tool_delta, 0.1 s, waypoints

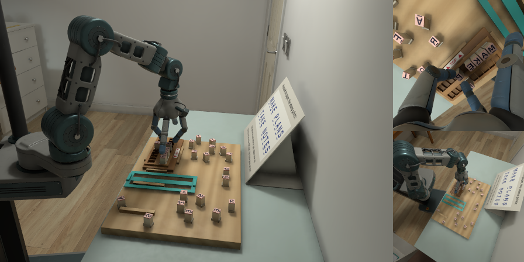R -82 545 1067, 0 100 0, -99 0 12, 22, tips 0 -20 157, 121 0 141, 0 20 158, -120 0 142. Base. Camera 635, 1 43 90, 100 -3 0

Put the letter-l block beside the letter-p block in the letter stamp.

R501478490499500500503t500499500i501500499m500502500r497500498 B500500500
